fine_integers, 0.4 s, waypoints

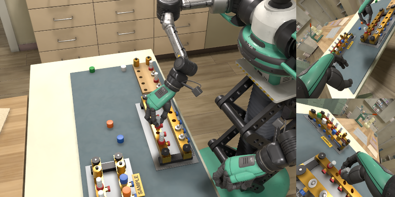R 502 68 116, 2 -1 -100, 99 14 2, 7, tips 16 35 124, 24 56 125, 6 58 125, -10 43 56, -22 42 51. L 417 419 169, 0 -1 -100, -85 53 0, 42, tips 15 -18 124, 24 -75 126, 6 -75 125, -9 -40 66, -21 -39 60. Base. Camera 821 857 945, -26 -72 -65, -94 34 0
50194,6834,11645,20456,23564,70,699,1570,3483,12421,2420,5569,12512,644,5793,12519,-994,4292,5603,-2190,4166,5099,41734,41930,16896,15278,-27385,86,4180,1530,-1813,12435,2399,-7493,12555,635,-7493,12486,-947,-3997,6564,-2094,-3935,5967,0,0,0

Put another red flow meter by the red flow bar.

50158,6903,10690,20451,23566,168,0,1684,5000,11916,2252,4894,12253,594,4979,12123,-1031,4249,5595,-2127,4107,5110,41705,41868,16986,15281,-27393,88,4140,1514,-1822,12437,2338,-7421,12554,639,-7511,12491,-950,-4007,6570,-2076,-3931,5975,-3,13,4
